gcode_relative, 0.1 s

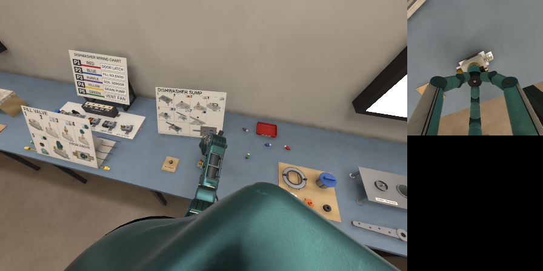R 330 -384 938, -2 1 -100, -88 48 3, 23, tips 0 -20 153, 17 10 153, -16 9 153. Base. Head -49 54. Camera 78 -54 1718, 38 -44 -81, -75 -66 0

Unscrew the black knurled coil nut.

G91 G1 X-0.1 Y0.3 Z-0.2 A-0.1 B0.1 C11.2 S15.1
M100 (thumb) 0.0 6.9 -5.8
M100 (index) -8.0 -4.3 -9.5
M100 (middle) 7.7 -4.4 -9.4
